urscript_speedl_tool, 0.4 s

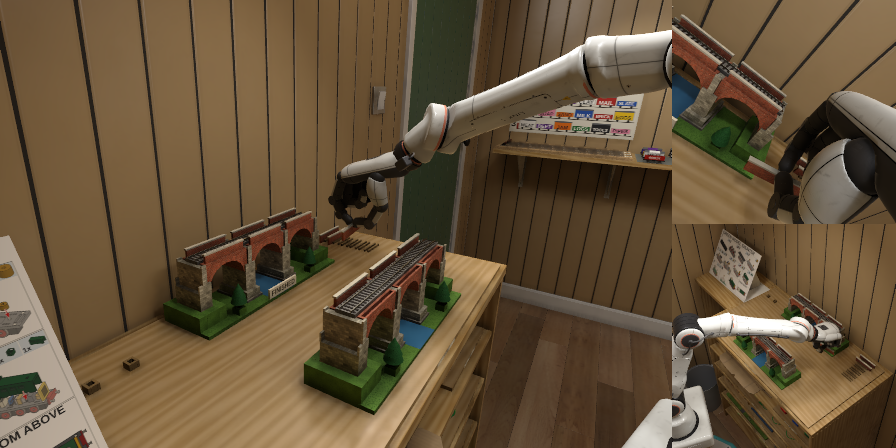R 44 308 916, -14 98 13, -83 -19 53, 0, tips 24 56 155, 26 77 157, 9 63 91, -14 59 81, -31 59 73. Base. Camera 417, 1 32 95, 100 -2 0

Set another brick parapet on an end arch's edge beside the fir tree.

speedl(in_tool([0.208, -0.134, -0.098, 0.03, -0.04, 0.00]), a=5)
rq_move(255)
set_thumb([0.000, 0.000, 0.000])
set_index([0.000, 0.000, 0.000])
set_middle([0.000, 0.002, -0.001])
set_ring([0.000, 0.000, 0.000])
set_little([0.000, 0.000, 0.000])
set_base([0.000, 0.000, 0.000])
